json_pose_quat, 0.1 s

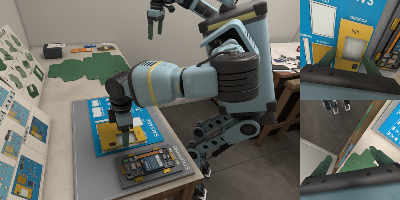R 425 77 271, 0 0 -100, 0 100 0, 110. L 316 588 38, 0 1 -100, -71 71 0, 77. Base. Camera 50 990 518, 32 -77 -56, -91 -42 5
{"right": {"position": [0.425, 0.077, 0.271], "rotation": [0.001, 0.000, 1.000, 0.000], "gripper": 0.110}, "left": {"position": [0.316, 0.588, 0.038], "rotation": [0.001, -0.384, 0.923, 0.003], "gripper": 0.077}, "base": [0.000, 0.000, 0.000]}

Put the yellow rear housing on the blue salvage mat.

{"left": {"position": [0.316, 0.588, 0.034], "gripper": 0.066}}
